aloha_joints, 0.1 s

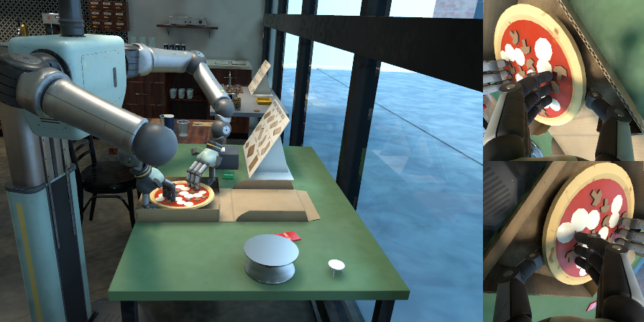R joints 73 7 -116 127 -52 -54 130, 267 98 843, 24 44 -87, 40 77 50, 43, tips 0 -36 145, 23 26 146, 0 25 146, -23 26 146. L joints 85 67 -117 114 -53 15 15, 347 252 843, -24 -44 -87, 42 76 -50, 45, tips 0 37 145, 23 -26 146, 0 -25 146, -23 -26 146. Torso joints 775. Base. Camera 748 -1011 1459, -17 92 -36, 98 20 4
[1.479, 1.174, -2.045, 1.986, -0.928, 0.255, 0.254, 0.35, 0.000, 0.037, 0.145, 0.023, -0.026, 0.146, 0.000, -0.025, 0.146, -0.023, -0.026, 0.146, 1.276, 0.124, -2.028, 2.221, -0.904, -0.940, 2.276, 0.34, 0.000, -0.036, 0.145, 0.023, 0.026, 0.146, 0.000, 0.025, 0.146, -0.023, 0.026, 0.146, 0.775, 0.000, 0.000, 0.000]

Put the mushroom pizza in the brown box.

[1.461, 1.164, -2.049, 1.981, -0.914, 0.238, 0.252, 0.23, 0.000, 0.030, 0.144, 0.023, -0.026, 0.146, 0.000, -0.025, 0.146, -0.023, -0.025, 0.146, 1.265, 0.131, -2.039, 2.203, -0.863, -0.944, 2.231, 0.23, 0.000, -0.030, 0.144, 0.023, 0.027, 0.146, 0.000, 0.026, 0.146, -0.023, 0.026, 0.146, 0.775, 0.000, 0.000, 0.000]
